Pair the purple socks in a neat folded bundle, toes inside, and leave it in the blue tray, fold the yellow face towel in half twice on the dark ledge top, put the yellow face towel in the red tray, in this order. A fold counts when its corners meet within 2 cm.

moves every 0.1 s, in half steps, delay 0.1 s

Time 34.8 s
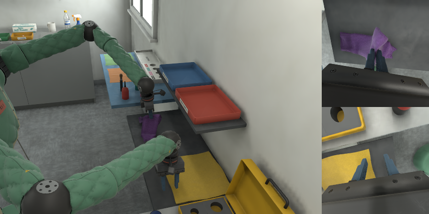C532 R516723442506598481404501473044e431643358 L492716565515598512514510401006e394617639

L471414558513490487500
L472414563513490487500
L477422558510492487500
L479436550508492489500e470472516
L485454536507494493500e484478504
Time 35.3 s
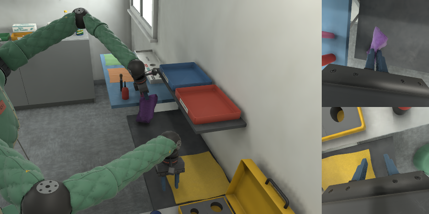C532 R516724442506598481404500473044e431643358 L485694580526594523523517404006e380603649

L492476517
hold
L499498501
L497496503501500499500
hold
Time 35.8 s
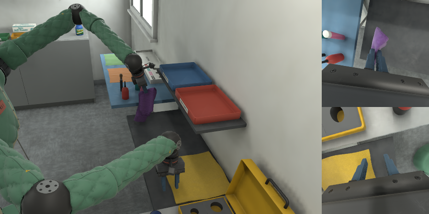C532 R517724442506598481404500473044e432643358 L484688584528592527526520405006e377599650

hold
hold
hold
L503516483503500500500
L508536463506498503500
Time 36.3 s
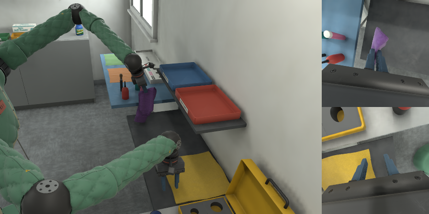C532 R517724442506598481404501473044e431643358 L483688584529592527526520406006e376599650

L513554443509498503500
L518560433511500503500e580526427
L516564432511502503500e582530418
L516558438511500503500e574532421
L513560440511500503500e571540421
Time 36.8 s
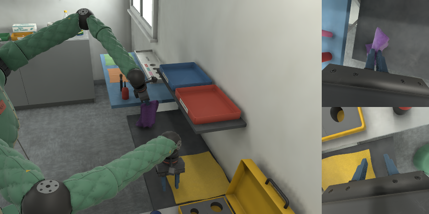C532 R517724442506598481404500473044e432643358 L488702570526590535526528408006e391603636

L515560439511500503500e570544420
L515558439510500501500e567546417
L515558439510500501500e563548416
L515558439511500503500e558552414
L516556438510500501500e556556414
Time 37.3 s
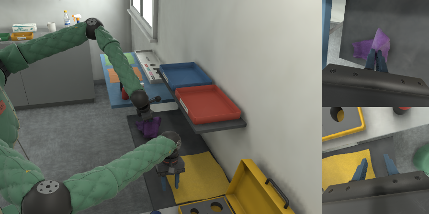C532 R517724442506598481404500473044e432643358 L492719554524587544525538411006e407611616

L516550438507500501500e550556417
L515546439e543558425
L516544438e537556427
L516540438
L514530446501500499500
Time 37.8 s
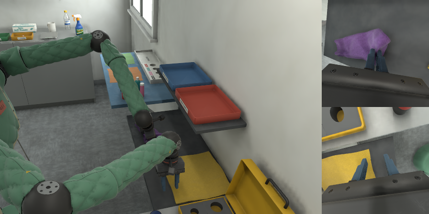C532 R517724442506598481404500473044e432643358 L497733537522585548525543413006e417622598

L509524459501500499520
L505514474
hold
hold
hold
